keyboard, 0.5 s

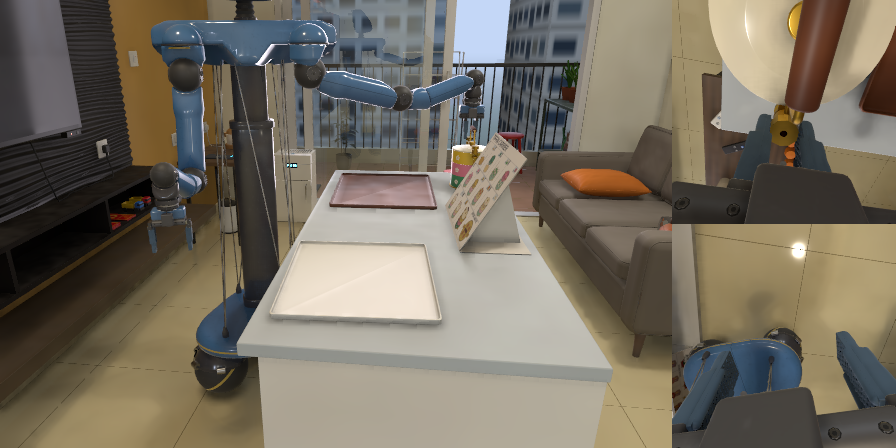R -505 575 1414, 1 100 -5, -98 0 -18, 94. L 545 353 2048, 0 100 0, -99 0 14, 25. Base. Camera 1361, 0 34 94, 100 1 0

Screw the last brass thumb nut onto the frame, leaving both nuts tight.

L> a1 e40 x25
